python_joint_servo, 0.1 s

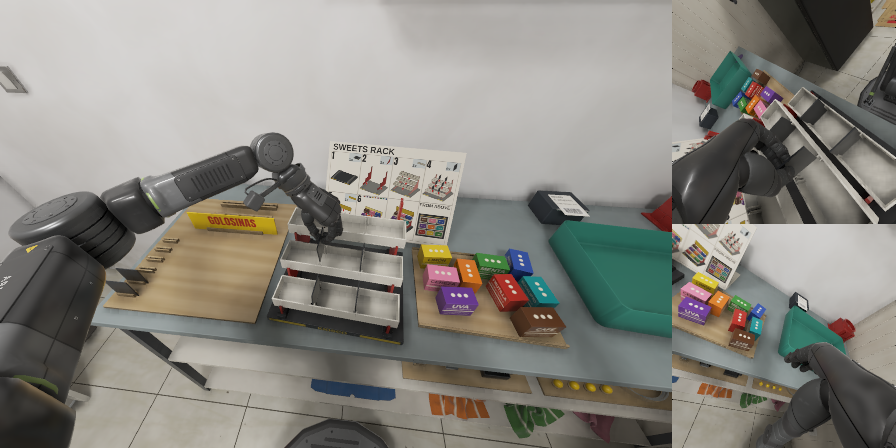R joints 104 138 -70 139 94 -80 19, 166 -479 291, 0 0 -100, 95 -30 0, 96, tips 15 -12 123, 21 106 124, 4 106 125, -13 107 122, -28 104 102. L joints 84 34 -79 88 106 -73 -56, 480 79 196, 13 6 -99, 24 97 9, 0, tips 16 -42 123, 20 -56 123, 4 -54 120, -10 -40 66, -21 -39 60. Torso joints 315. Base. Camera 86 6 611, 73 7 -68, 9 -100 0
right.servo_j([1.814, 2.406, -1.222, 2.428, 1.635, -1.402, 0.327])
right.gripper.move(0.096)
right.move_thumb(0.015, -0.012, 0.123)
right.move_index(0.021, 0.106, 0.124)
right.move_middle(0.004, 0.106, 0.125)
right.move_ring(-0.013, 0.107, 0.122)
right.move_little(-0.028, 0.104, 0.102)
left.servo_j([1.474, 0.602, -1.372, 1.537, 1.848, -1.276, -0.972])
left.gripper.move(0.000)
left.move_thumb(0.016, -0.042, 0.123)
left.move_index(0.020, -0.056, 0.123)
left.move_middle(0.004, -0.054, 0.120)
left.move_ring(-0.010, -0.040, 0.066)
left.move_little(-0.021, -0.039, 0.060)
torso.move(0.315)
base.move(0.000, 0.000, 0.000)

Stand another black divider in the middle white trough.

left.servo_j([1.472, 0.598, -1.376, 1.533, 1.843, -1.281, -0.981])
left.move_thumb(0.018, -0.055, 0.118)
left.move_index(0.020, -0.048, 0.120)
left.move_middle(0.004, -0.049, 0.118)
left.move_ring(-0.011, -0.040, 0.066)
